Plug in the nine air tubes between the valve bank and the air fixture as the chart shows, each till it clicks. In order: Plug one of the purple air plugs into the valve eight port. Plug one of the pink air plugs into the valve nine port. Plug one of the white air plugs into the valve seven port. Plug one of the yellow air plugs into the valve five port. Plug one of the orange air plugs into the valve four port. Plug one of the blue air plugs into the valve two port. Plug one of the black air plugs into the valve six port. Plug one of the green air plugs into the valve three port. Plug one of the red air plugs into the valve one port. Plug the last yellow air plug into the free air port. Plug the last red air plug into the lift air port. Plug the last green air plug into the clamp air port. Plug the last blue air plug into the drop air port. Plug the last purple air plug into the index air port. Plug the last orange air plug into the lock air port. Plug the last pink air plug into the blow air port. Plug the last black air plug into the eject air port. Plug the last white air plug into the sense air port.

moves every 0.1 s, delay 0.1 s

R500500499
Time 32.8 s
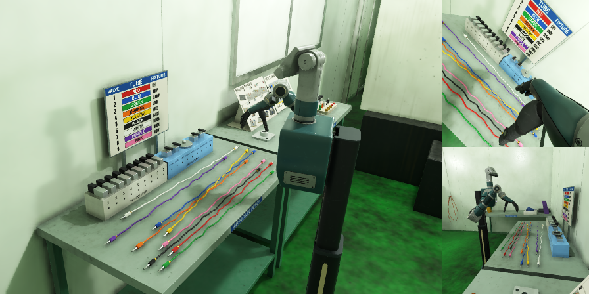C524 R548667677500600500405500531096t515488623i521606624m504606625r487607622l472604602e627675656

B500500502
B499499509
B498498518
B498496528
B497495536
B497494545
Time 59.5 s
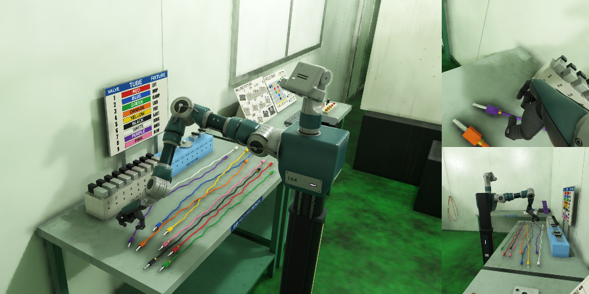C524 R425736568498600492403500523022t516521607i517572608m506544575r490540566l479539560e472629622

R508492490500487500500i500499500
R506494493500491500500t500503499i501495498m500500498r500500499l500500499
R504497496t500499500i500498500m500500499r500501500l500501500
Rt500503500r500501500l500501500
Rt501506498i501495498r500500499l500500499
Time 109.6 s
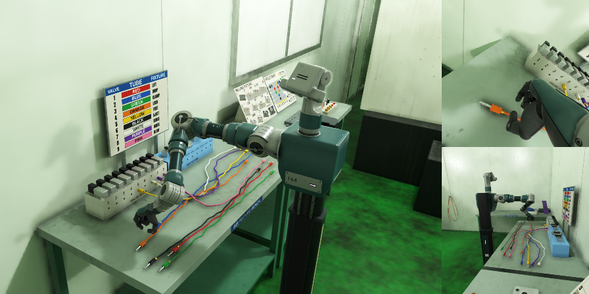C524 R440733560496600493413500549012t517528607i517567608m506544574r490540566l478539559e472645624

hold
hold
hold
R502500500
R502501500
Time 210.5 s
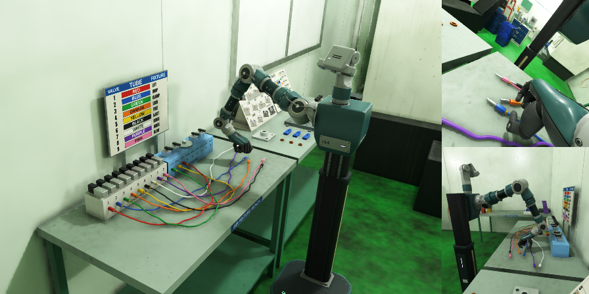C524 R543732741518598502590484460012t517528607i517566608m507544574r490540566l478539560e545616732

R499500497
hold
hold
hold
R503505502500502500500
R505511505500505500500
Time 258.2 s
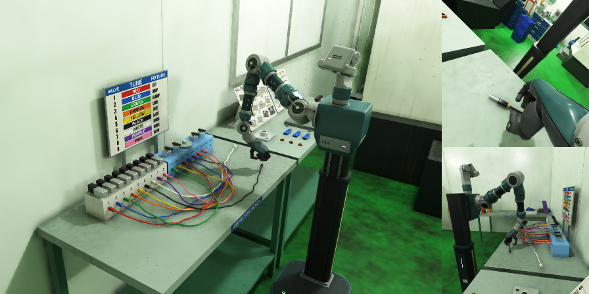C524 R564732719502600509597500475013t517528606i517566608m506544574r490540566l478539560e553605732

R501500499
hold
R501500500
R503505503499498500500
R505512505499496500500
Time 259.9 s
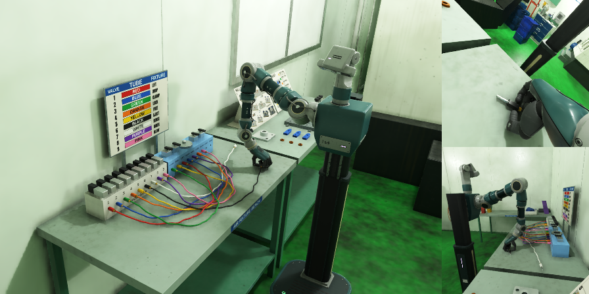C524 R568742722502600508598500479009t517530606i518564608m506544574r490540566l478539560e546614732

Ri501495500
Rt500501500i500495500
Ri500499500
Rt501502498i501496497m500500499r500500499l501500499
Rm500500498r500500498l501500498
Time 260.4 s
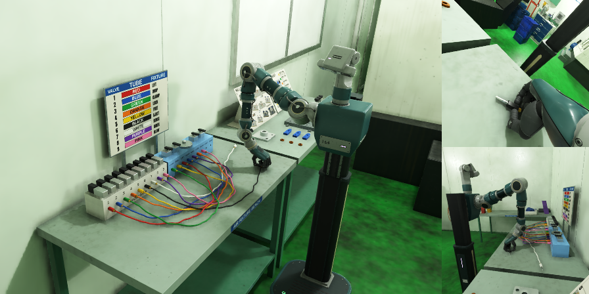C524 R568742722502600508598500479004t517532607i518559609m506544574r490540566l478539560e546614732

Rt501504498i501495498
Rm500500498r500500498l500500498
Rt500505498i501495498m500500498
R501499499i501494498m500500498r500501498l500501498
R501496499t500506497i501494497m500500498
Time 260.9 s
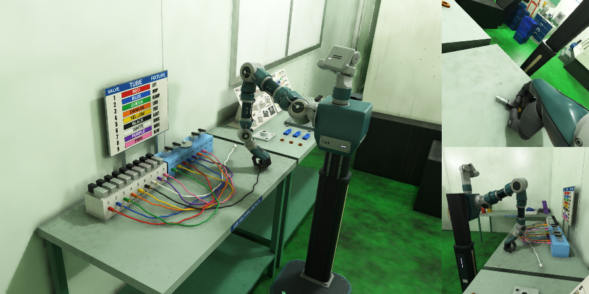C524 R568742722502600508598500479003t518533606i519558608m506544571r490540563l479539557e546614732

R500491499500499500500t500507496i501492496
R496484501500496500500
R490478502500491501500t500509496i501491496m500500499r500500499l500500499
R481473505500484502500
R473471507500478502500t501510495i502490494m500500498r499500498l500500498e513478497
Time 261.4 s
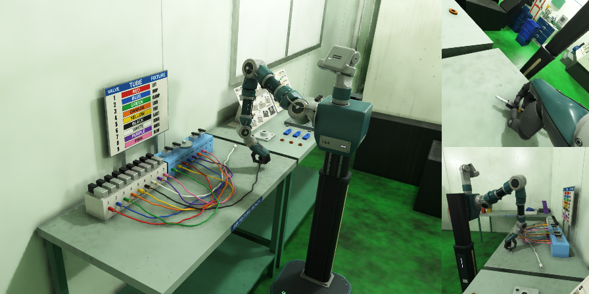C524 R565736723501600508599500485003t518533606i519558608m506544569r490541561l479540556e549608732

R466475509500475503500e510484498
R461481510500473503500t501511494i502489493e504490497
R456488512499473503500
R453493512499473503500t501513493i502488493m500501499r500501499
R452496513500473504500
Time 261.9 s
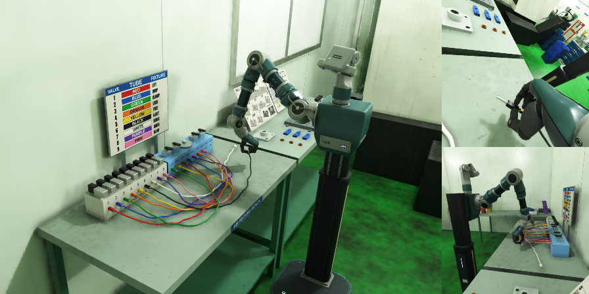C524 R547725729493600505596505529002t518533607i518557608m506544567r490541560l478540554e553600730

R453496513500472504500t501514492i502487492m500500499r500501499l501501499
R453495513500472504500e495506500
R455497513500473504500t501515491i500486491m500500499r500501499e495508501
R462507512500477503500
R472518510500480503500t502516490i503485490m500501498r500500499l500500499
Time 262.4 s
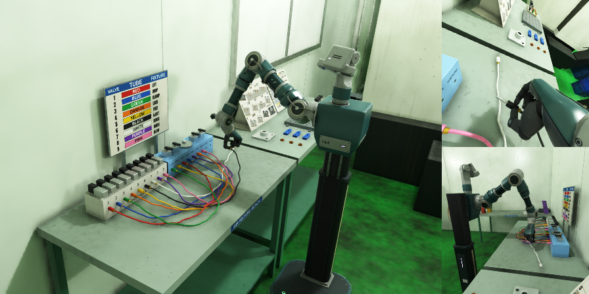C524 R521724736486599498570511571002t518533607i519557608m506544566r490542558l479541553e551602729

R483521506500486503500
R491518504500491502500t501517490i502484490r500500499l500500499
R497510502t501518489m500500499r500501499l500500499
Ri503483489
hold
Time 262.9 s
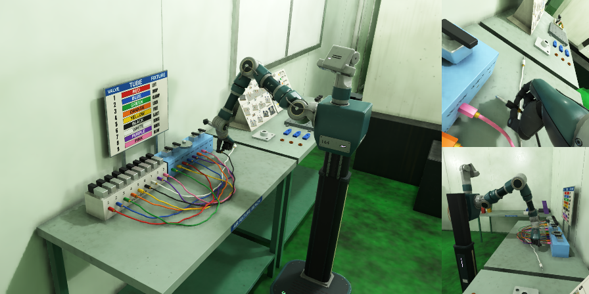C524 R512733740485599493551514585003t518533607i519557608m506545564r490542557l478541552e545608728

hold
hold
R501500499
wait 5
R494500504501499501500
R487500508501498502500
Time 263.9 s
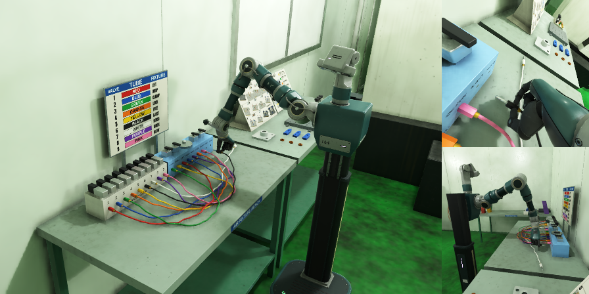C524 R512733740484599494551514585003t518533607i520557608m506545563r490543557l478541552e545608728

R482500510502498502500
R482500510502498503500
R486500508
R491499506
R493499503
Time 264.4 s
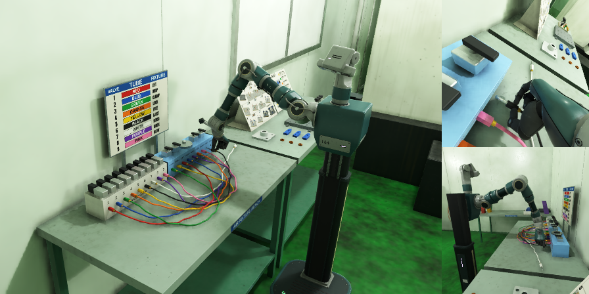C524 R504733745481598495548513587003t518533607i520557608m506545563r490543557l478541552e543611727

R495500502
R497500501
hold
hold
hold
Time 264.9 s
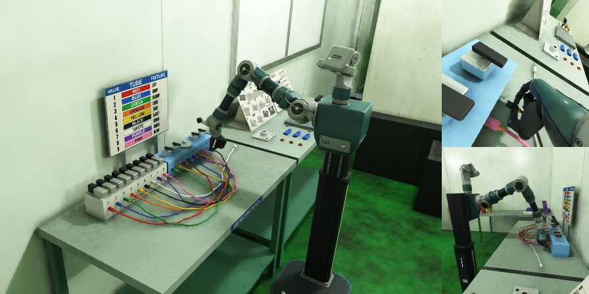C524 R501733747481598495548513586003t518533607i520557608m506545563r490543557l478541552e542612727

hold
R497499502
R493499504
R490499505
R489499506
R488499506
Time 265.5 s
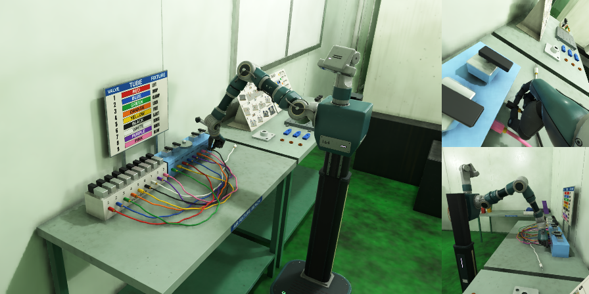C524 R499733748481598495549513586003t518533607i519557608m506545563r490543557l478541552e542613727

R488499506
R488500506
R490500505e499508503
R492499503
hold
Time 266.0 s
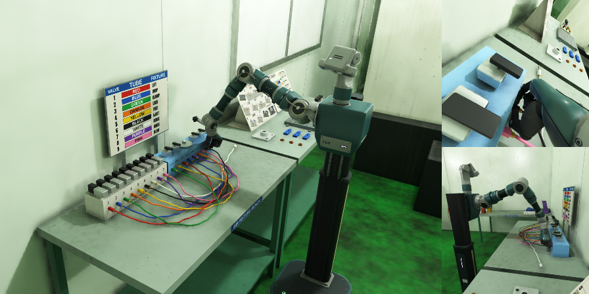C524 R496733750481598496549513586002t515534607i519557608m506545563r490543557l478541552e541615728

R497500501
R500500499t505518488m500500499r500500499
R502500498
R503500497500499500500
R503500497
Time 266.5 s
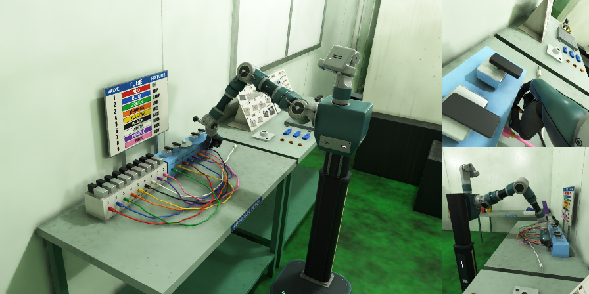C524 R496733750481598496548513586002t516534607i520557608m507545562r490543556l478541551e542615728

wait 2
Rt502510494i501491495
Rt499500500i500499500
Rt500499500i500501500
R503499497t500498500i500502500
R506494495t500497500
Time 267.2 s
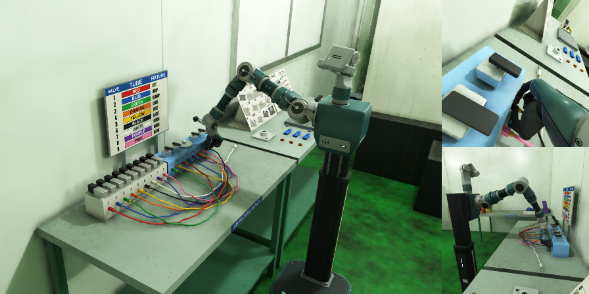C524 R496733750481598495548513587004t517533607i520558609m507545562r490543556l478541551e542614728

R510488493500502500500t500497500i500503500
R515483491500508499500t500494500i499508499m500499504r500499502l500499501
R519481490500515498500t500497499i498507499m500498507r500498506l501498505
R521482491499521498500m500499509r500499505
R523485496499524497500t501501500i499501500r500499503l500499503
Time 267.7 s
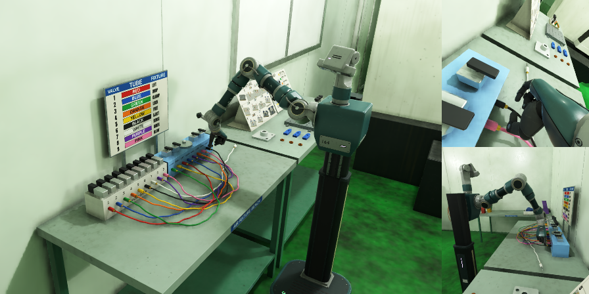C524 R503726746482598498560512579013t517527606i519566608m507543568r490541560l478540554e545609728

R522492506499526497500m500500504r500500502l500500502
R521498517499526497500i499499500m500500503r500500502
R520502525499526497500r500500502l501500502e501511508
R520503528499526497500r500500502e501514509
R519504528500526497500r500500502l500500502e499516508
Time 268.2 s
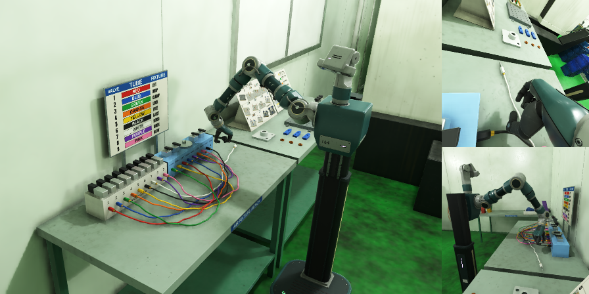C524 R514723753488599505590509543012t517528607i517566608m507543574r490541564l479539558e548608730

R519504528500526497500
R520505528499526497500r500499501l500500501
R520506528499526497500r500499501
R519508527500526497500
R518511526500525497500
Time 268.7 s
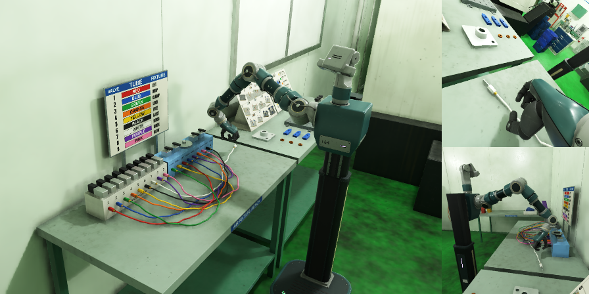C524 R524726768496600508600504496012t518528607i517566608m507543574r490540566l478539559e549615735

R516513522500522497500
R513512518500519498500
R510508513500514498500e506528511
R508506508500510499500e512524514
R506504503500505499500e509518510
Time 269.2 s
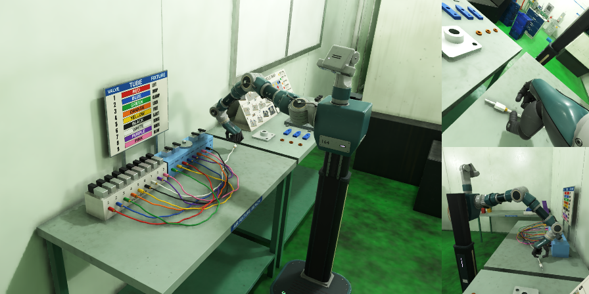C524 R531732779503600508593500463012t518528607i517566608m507543574r490540566l479539559e549629739

hold
hold
hold
hold
R502498498
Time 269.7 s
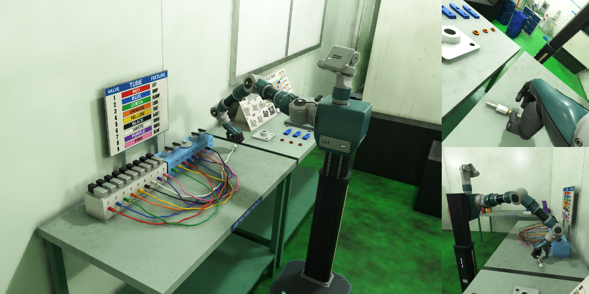C524 R531733779504600508592499460012t518528607i517566608m507543574r490540566l479539559e552632742

hold
hold
hold
R502504500500498500500
R502509502500495501500e503513504
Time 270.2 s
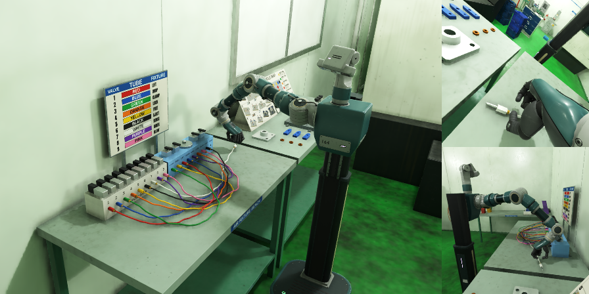C524 R532732780504600508592499460012t518528607i517566608m507543574r490540566l479539559e552631742

R502515504500492501500e511521510
R503519504499492500500e515530512
R502519502500495500500e512530510
R502515499500498500500e509526505
R502508498e505516502
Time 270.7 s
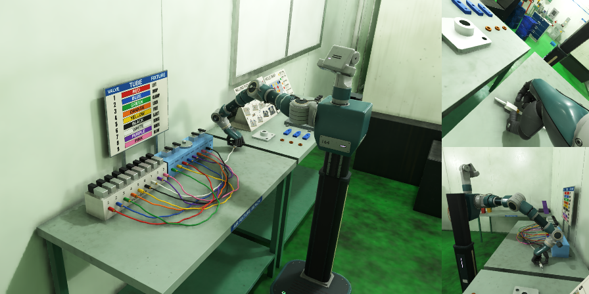C524 R532741782502600508596500471012t518528607i517566608m507543574r490540566l479539559e558641746

Re499510500
R501499498
hold
Rt500503500i500497500
Rt500505500i501495500
R501499498i501495500e502508501
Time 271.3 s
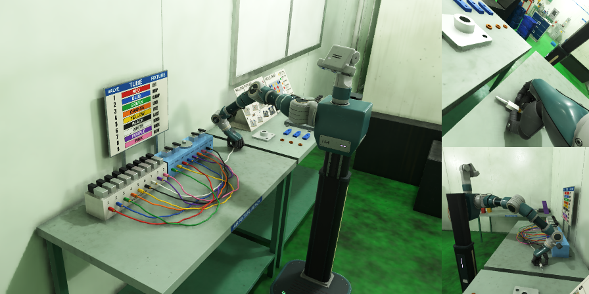C524 R532743782502600508596500471010t518529607i518564608m507543574r490540566l479539559e559644747

Ri501495500
Rt500502500i500495500
Rt500500499i500498499
Rt501507495i501492495m500500498r500500498l500500498
Rt502513492i503487491m500500497r500500497l501500497
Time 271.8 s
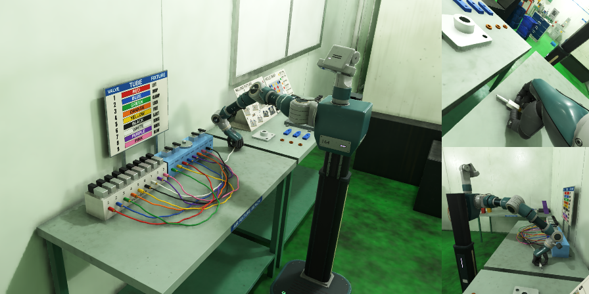C524 R532742782502600508596500471004t518532607i518559608m507543574r490540566l479539559e560645747

Rt502515492i503486492m500500497
Rt502515492i503485492m500500497r500500497l501501497
Rt501516492m500500497r500500497
Ri503484491m500500497l500500498
R501499498m500500497r500500497l500500498
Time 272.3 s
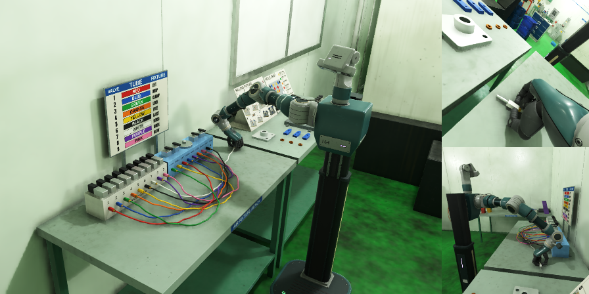C524 R532742782502600508596500471002t518534606i518558607m507543569r490540561l479540555e560645747

R501496498
R501491498500499500500m500500497r500501497l500501498
R500484495500495501500
R498479490500490501500
R497476484500483502500t501517490m500501498r499501499l500501499
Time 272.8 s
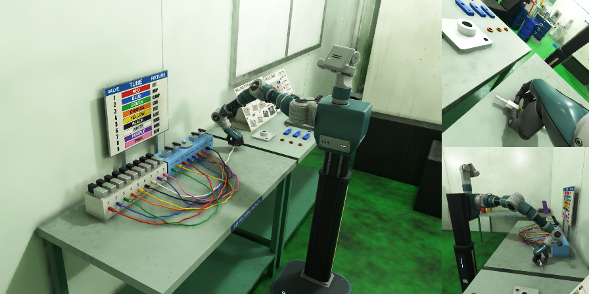C524 R532738781501600508597501476002t518534606i519557608m507543565r491541557l479541552e561641748

R495475480500477503500
R494476476500474503500e508468498
R493479473500473503500m500501499r500501499e508473498
R492484470499472503500e506477497
R492488468499472503500e503479495
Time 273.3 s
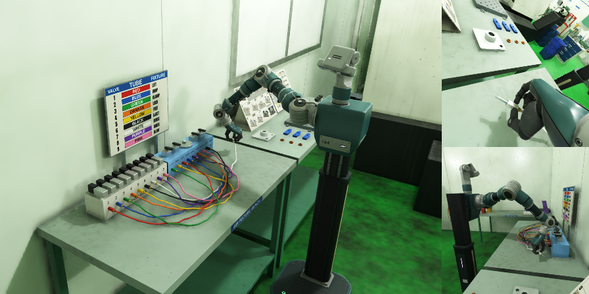C524 R528727770493600506598505519002t518534606i519558608m507545563r490542556l478542551e565623747

R491493466499472503500e501485495
R491494466500473503500e501488496
R491495466500473504500
R491497468499473504500
R490507478499475503500
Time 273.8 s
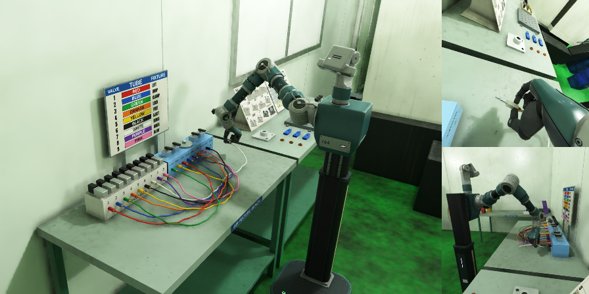C524 R523724752486599499576511564003t518534606i519558608m507545563r490542556l478542551e567613745

R490517490500479502500
R491521498500484502500e489511499
R493518501500489502500e491512500
R497510501500494501500e494508500
Re497504500
